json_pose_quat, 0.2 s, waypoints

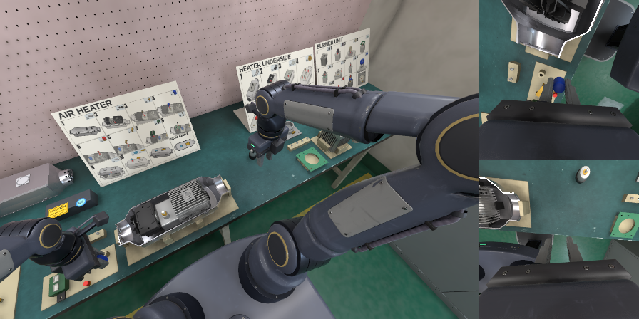R 310 -280 193, 0 0 -100, 16 -99 0, 30. L 300 257 88, 0 1 -100, -97 -25 0, 21. Base. Head -29 53. Camera 36 -36 672, 52 -29 -80, -49 -87 0
{"right": {"position": [0.310, -0.280, 0.193], "rotation": [0.001, 0.997, 0.083, 0.001], "gripper": 0.030}, "left": {"position": [0.300, 0.257, 0.088], "rotation": [0.003, -0.791, 0.612, 0.002], "gripper": 0.021}, "base": [0.000, 0.000, 0.000], "head": [-0.507, 0.930]}

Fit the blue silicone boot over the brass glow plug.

{"right": {"rotation": [0.000, 0.997, 0.083, 0.001]}, "left": {"position": [0.308, 0.218, 0.128], "rotation": [-0.001, -0.820, 0.572, 0.002], "gripper": 0.000}}
